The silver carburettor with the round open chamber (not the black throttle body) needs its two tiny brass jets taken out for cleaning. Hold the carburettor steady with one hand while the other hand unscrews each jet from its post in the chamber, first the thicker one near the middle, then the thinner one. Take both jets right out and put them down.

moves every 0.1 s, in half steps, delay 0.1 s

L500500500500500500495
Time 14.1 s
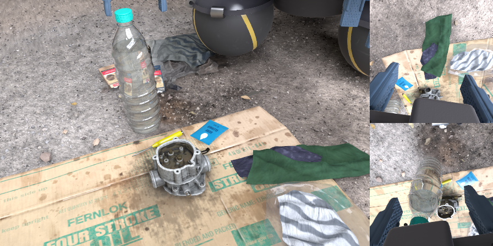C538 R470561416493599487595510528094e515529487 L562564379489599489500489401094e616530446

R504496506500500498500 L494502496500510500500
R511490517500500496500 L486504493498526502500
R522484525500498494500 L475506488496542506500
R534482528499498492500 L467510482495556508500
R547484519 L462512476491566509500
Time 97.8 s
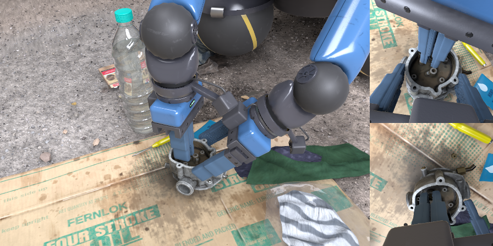C538 R490608364500600501531499595005e506517435 L497609364424564513516500599076e581522404

R498496502498390500500
R498496502500390500500
R496496502500390500500
R496496502500390500500
R496494500500390500500
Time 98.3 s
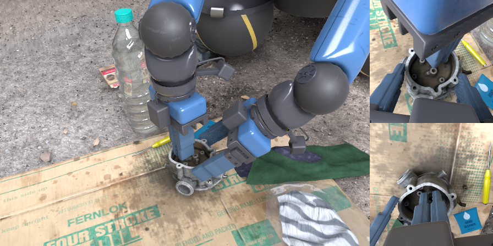C538 R489608365501600500434500575005e507519437 L496609364424564512516500599076e581522404

R496494500500396500500
R498494498498436500500
R498494498498478502500
hold
R500500500500500500500
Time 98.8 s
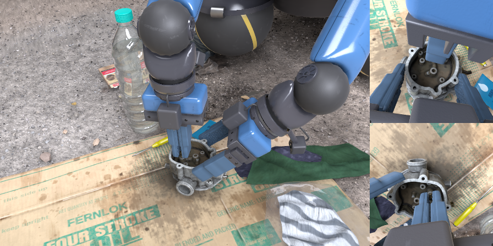C538 R488607365500600500403500524005e506519437 L497609363424564512516500599076e581522404

hold
hold
R496482502500502500500
R487466511500504500500
R464470528502506506500
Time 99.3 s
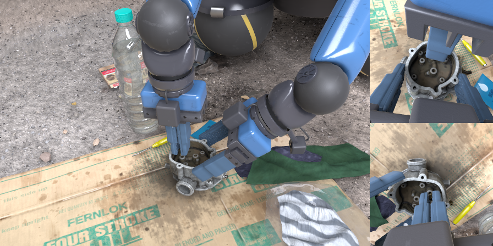C538 R488604366500600500403500525005e507520438 L497609363424564512516500599076e581522404

R443488542505508512500
R441516544505510512500
R450540537503510508500
R471554522500508506500
R490556507500508504500
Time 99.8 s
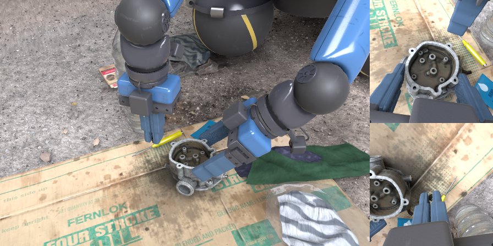C538 R475608375493600503406492532005e504525446 L497609363424564512516500599076e581522404

R500548500
R502538500498502500500
R500526498
R500518498
hold
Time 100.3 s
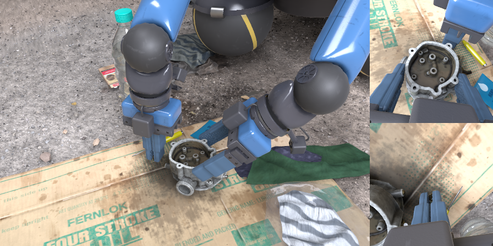C538 R474619376492600503407491535005e502520440 L497609363424564512516500599076e581522404

R500502500500502500511
hold
R500500500
hold
hold
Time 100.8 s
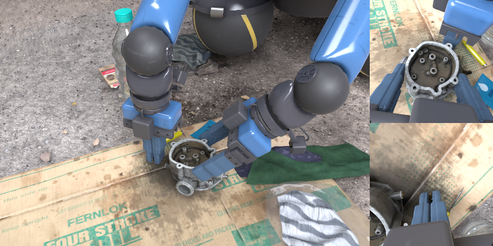C538 R474619376492600503407491536017e501519438 L497609363424564512516500599076e581522404

hold
hold
hold
hold
R500478500 L500500500498500500518
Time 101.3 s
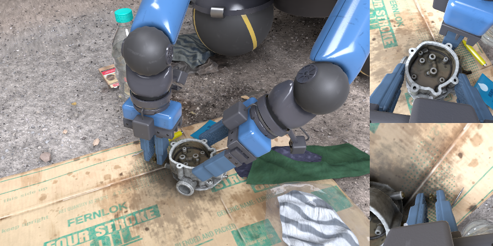C538 R474619376492600503407491536016e501519438 L497609363424564512516500599076e581522404

R500452500
R500430494
R497418486496498500500
R494420474484498501500 L500498500500500500500
R494430466474500502540 L502496500
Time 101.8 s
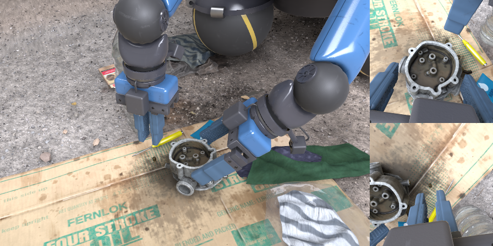C538 R474603373491600500407492536016e504525446 L497609364424564512516500599094e581522405

R492444464472498502500 L514484495
R492452466474498502500 L530470492
R494460468478500501500 L547456479
R496468474482500501500 L557448460
R495480484490500501500 L559452448
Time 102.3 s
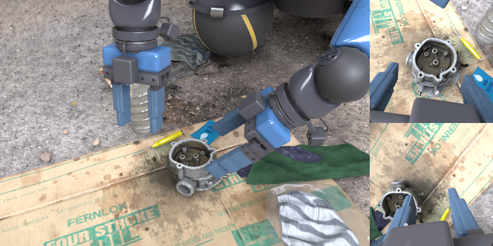C538 R472590364490597476407499536056e505530453 L505602360424564512516500599094e590529411

R498492494 L552462444
L541470449
L531476458
L519486477
L507494491
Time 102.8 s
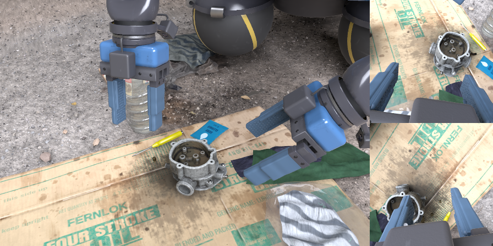C538 R472588363490596474407500536056e505530453 L517593347424564512516500599094e596529407

hold
hold
hold
hold
hold
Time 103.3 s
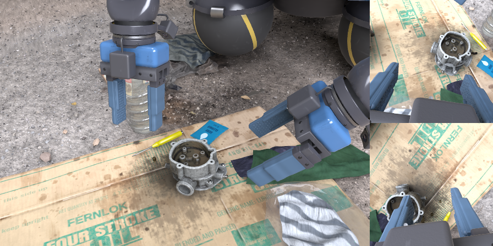C538 R472588363490596474407500536056e505530453 L517593347424564512516500599094e596529407

hold
hold
hold
hold
hold
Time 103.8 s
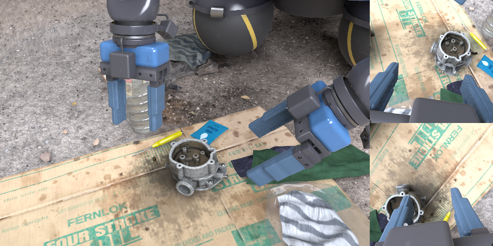C538 R472588363490596474407500536056e505530453 L517593347424564512516500599094e596529407

done
